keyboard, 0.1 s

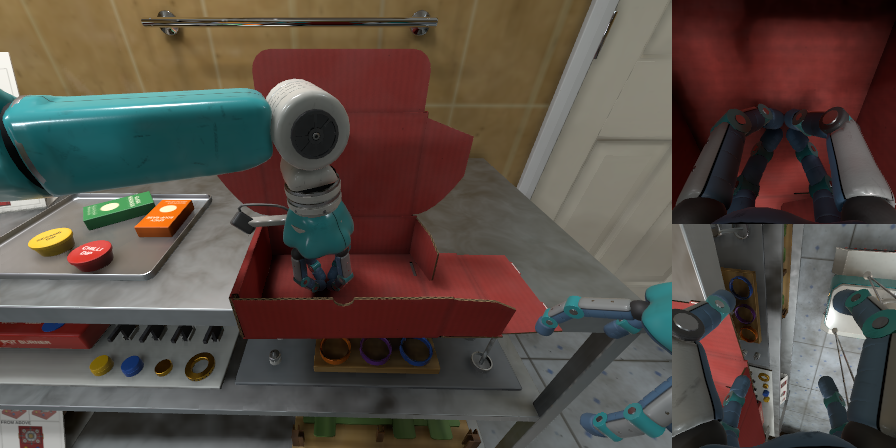R 257 263 140, -14 96 25, -69 8 -72, 100, tips 0 -57 123, 57 0 123, 0 57 123, -56 0 124. L -14 282 278, 7 100 5, -72 1 69, 7, tips 0 10 122, 9 0 121, 0 -11 122, -12 0 123. Base. Head 0 34. Camera 1056, 0 56 83, 100 0 0

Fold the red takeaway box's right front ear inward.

R> x1 L> z18 thumb 0 1 0 index 1 0 0
